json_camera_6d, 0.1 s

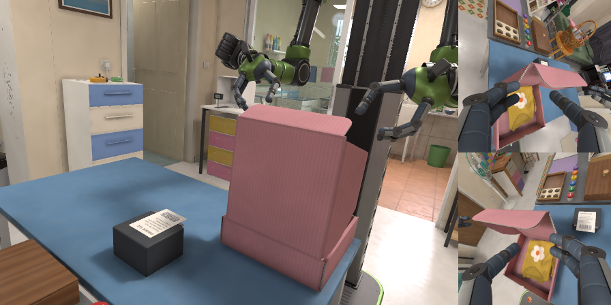R 69 -134 739, -1 85 -53, -95 16 27, 46, tips 0 -32 145, 12 31 147, -12 31 147. L 284 -63 570, -83 55 7, -47 -76 44, 46, tips 0 32 145, 12 -31 146, -12 -31 146. Base. Camera 1188, 8 -96 -28
{"right": {"position": [0.069, -0.134, 0.739], "rotation": [-0.310, -0.504, -0.806, -0.951, 0.159, 0.266], "gripper": 0.046, "thumb": [0.000, -0.032, 0.145], "index": [0.012, 0.031, 0.147], "middle": [-0.012, 0.031, 0.147]}, "left": {"position": [0.284, -0.063, 0.570], "rotation": [-0.301, -0.334, -0.893, -0.470, -0.763, 0.444], "gripper": 0.046, "thumb": [0.000, 0.032, 0.145], "index": [0.012, -0.031, 0.146], "middle": [-0.012, -0.031, 0.146]}, "base": [0.000, 0.000, 0.000]}

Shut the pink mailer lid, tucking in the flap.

{"right": {"position": [0.053, -0.132, 0.738], "rotation": [-0.491, -0.443, -0.750, -0.868, 0.321, 0.379], "gripper": 0.046, "thumb": [0.000, -0.032, 0.146], "index": [0.012, 0.031, 0.147], "middle": [-0.012, 0.031, 0.147]}, "left": {"position": [0.284, -0.063, 0.570], "rotation": [-0.301, -0.334, -0.893, -0.470, -0.763, 0.443], "gripper": 0.046, "thumb": [0.000, 0.032, 0.145], "index": [0.012, -0.031, 0.146], "middle": [-0.012, -0.032, 0.146]}, "base": [0.000, 0.000, 0.000]}
